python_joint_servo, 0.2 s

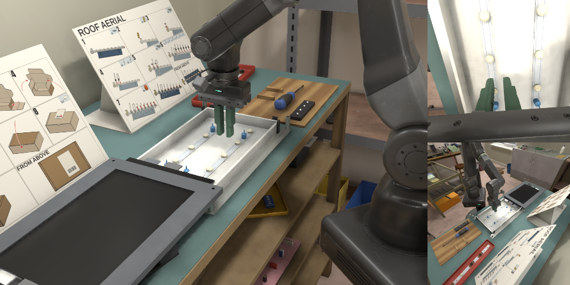R joints -43 28 99 0 53 93, 412 235 59, 1 0 -100, 77 63 0, 14. Torso joints 354. Base. Camera -507 599 549, 83 -30 -47, -36 -93 -4
arm.servo_j([-0.744, 0.486, 1.723, -0.004, 0.926, 1.630])
arm.gripper.move(0.014)
torso.move(0.354)
base.move(0.000, 0.000, 0.000)

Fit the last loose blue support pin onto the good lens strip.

arm.servo_j([-0.864, 0.505, 1.701, 0.003, 0.928, 1.746])
arm.gripper.move(0.022)
